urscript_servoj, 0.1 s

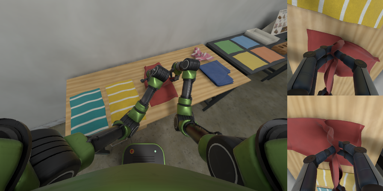R joints 6 25 108 22 -89 157, 641 -231 945, 13 5 -99, -90 -42 -14, 0, tips 0 -5 141, 12 8 145, -12 9 145. L joints -38 29 100 -42 -100 -135, 568 -49 945, 12 5 -99, 89 44 13, 0, tips 0 5 141, 12 -8 145, -12 -8 145. Torso joints 538. Base. Head 0 57. Camera 104 -1 1530, 54 0 -84, 0 -100 0
servoj([0.1078, 0.4300, 1.8824, 0.3896, -1.5507, 2.7442]) # right
rq_move(255) # right
set_thumb([0.000, -0.005, 0.141]) # right
set_index([0.012, 0.008, 0.145]) # right
set_middle([-0.012, 0.009, 0.145]) # right
servoj([-0.6677, 0.5081, 1.7524, -0.7404, -1.7539, -2.3509]) # left
rq_move(255) # left
set_thumb([0.000, 0.005, 0.141]) # left
set_index([0.012, -0.008, 0.145]) # left
set_middle([-0.012, -0.008, 0.145]) # left
set_torso([0.538])
set_base([0.000, 0.000, 0.0000])
set_head([-0.0002, 1.0016])

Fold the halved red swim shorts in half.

servoj([0.0821, 0.5120, 1.7867, 0.3717, -1.5262, 2.7559]) # right
set_thumb([0.000, 0.009, 0.134]) # right
set_index([0.012, -0.006, 0.139]) # right
set_middle([-0.012, -0.002, 0.139]) # right
servoj([-0.6132, 0.5677, 1.6909, -0.7027, -1.7276, -2.3768]) # left
set_thumb([0.000, -0.009, 0.134]) # left
set_index([0.012, 0.005, 0.138]) # left
set_middle([-0.012, 0.005, 0.139]) # left
set_base([0.000, 0.000, 0.0003])
